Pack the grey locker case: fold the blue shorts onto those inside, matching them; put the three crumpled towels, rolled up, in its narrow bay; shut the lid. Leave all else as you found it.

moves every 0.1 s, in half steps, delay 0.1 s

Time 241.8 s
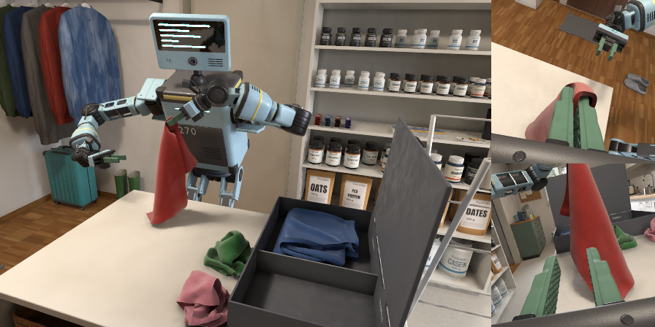C520 R373610566591486462461500408029e308584657 L432564532420558513515499599003e547558540

hold
hold
hold
hold
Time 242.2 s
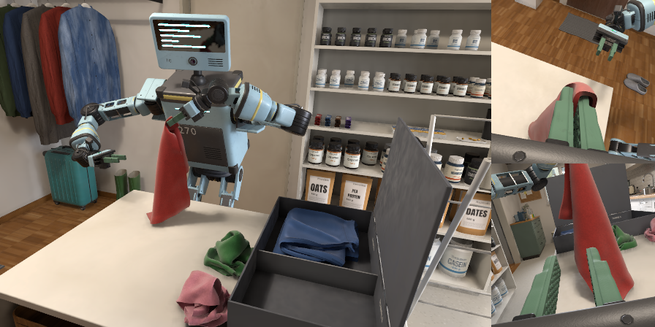C520 R373610566591486462461500408029e308584657 L432564532420558513515499599003e547558540

hold
hold
hold
hold
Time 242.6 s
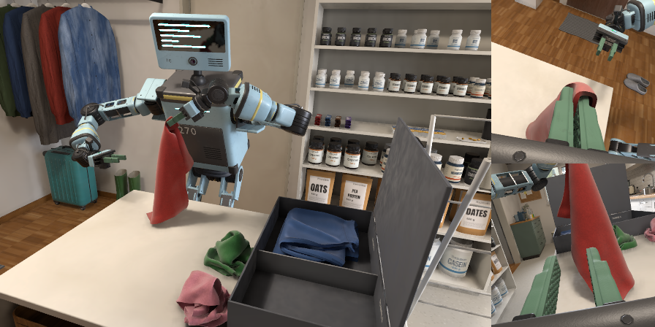C520 R373610566591486462461500408029e308584657 L432564532420558513515499599003e547558540

hold
hold
hold
hold
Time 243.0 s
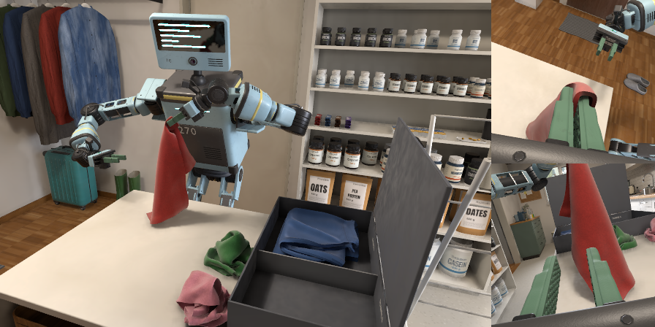C520 R373610566591486462461500408029e308584657 L432564532420558513515499599003e547558540

hold
hold
hold
hold
